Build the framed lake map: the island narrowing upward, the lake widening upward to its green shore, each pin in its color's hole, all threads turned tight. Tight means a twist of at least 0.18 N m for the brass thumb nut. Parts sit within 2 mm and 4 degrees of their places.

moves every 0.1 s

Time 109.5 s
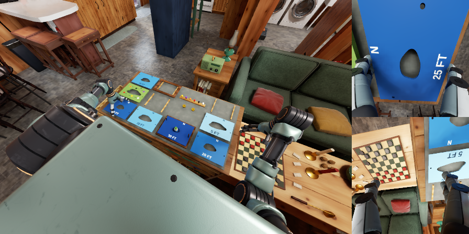C558 R603646307508599513415500552126t500425646i512574647m488574647e560621238 L387685382501600501456501410126t500583641i512418642m488418642e401596309 E532558

L501497499
L500496498
L500494498
L500491499
L505486497
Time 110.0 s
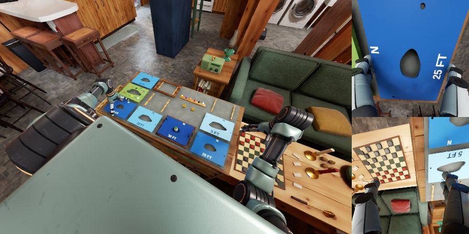C559 R603646307508599513415500552126t500425646i512574647m488574647e561621237 L388683382501600501456501410126t500583641i512418642m488418642e400595308 E532558

L513481493
L525474487
L536470482
L545469478
L549473476
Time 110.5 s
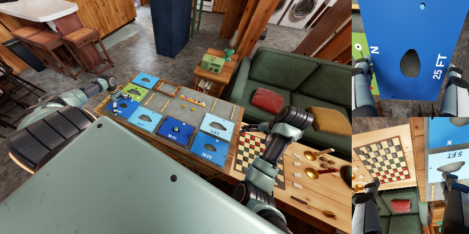C558 R603646307508599513415500552126t500425646i512574647m488574647e561621238 L401672376500600501456501410126t500583641i512418642m488418642e387585301 E532558

L552479475
L554486474
L554491474
L554495474
L554497474
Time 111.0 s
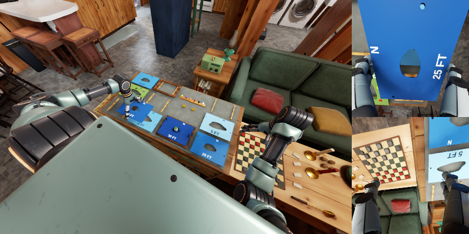C558 R603646307508599513415500552126t500425646i512574647m488574647e560621238 L428666363500600501456501410126t500583641i512418642m488418642e385584299 E532558

L554498474499500500500
L554498474
L556498474
L555498474
L554498474
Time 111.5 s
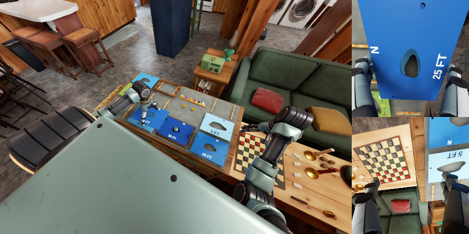C558 R603646307508599513415500552126t500425646i512574647m488574647e560621238 L456665351500600501456501410126t500583641i512418642m488418642e404611290 E532558

L554498474
L554498474
L553498474
L552499474
L547499477
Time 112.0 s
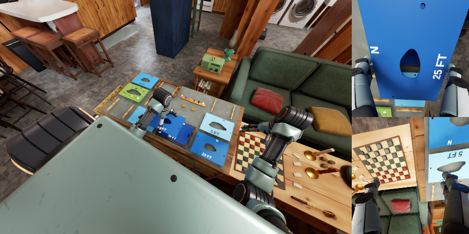C558 R603646307508599513415500552126t500425646i512574647m488574647e560621238 L483665338500600500456501410126t500583641i512418642m488418642e439629276 E532558

L540499481
L528500486
L516504491
L507506495
hold
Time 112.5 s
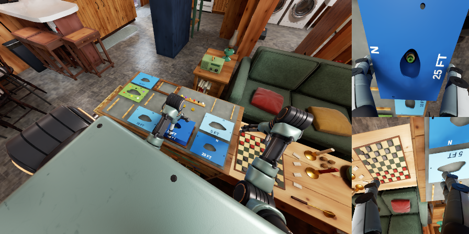C558 R603646307508599513415500552126t500425646i512574647m488574647e560621238 L496666332500600500456500410126t500583641i512418642m488418642e457630266 E532558

L500500500500500500500
L499499500
hold
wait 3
L499500500
hold
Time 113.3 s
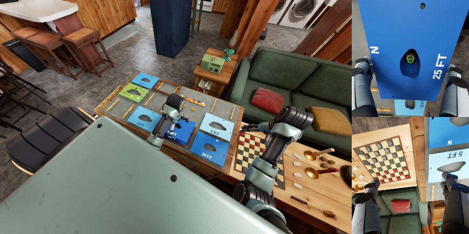C558 R603646307508599513415500552126t500425646i512574647m488574647e560621238 L496667333500600500456500410126t500583641i512418642m488418642e457630266 E532558

hold
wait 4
L499502499
L498504499
L498505499
L499504499
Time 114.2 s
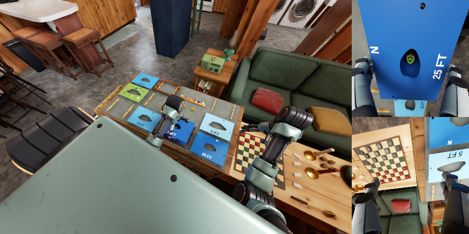C558 R603646307508599513415500552126t500425646i512574647m488574647e560621238 L496668333500600500456500410126t500583641i512418642m488418642e456630266 E532558

L500504499
L500504499
hold
hold
hold
